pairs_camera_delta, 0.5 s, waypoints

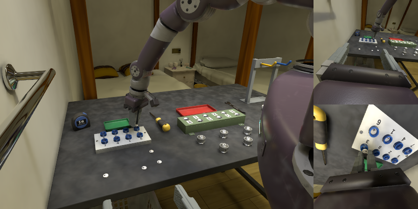R -92 70 778, -17 87 47, -54 32 -78, 14. L -14 141 268, -34 -29 89, 94 -5 35, 94. Camera 411, 0 -92 -38

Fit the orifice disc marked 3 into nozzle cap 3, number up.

R: position x=+1 y=+7 z=+6 grip=-14 | L: position x=-1 y=+0 z=+0 rotation rx=+0.0 ry=+0.0 rz=+0.1
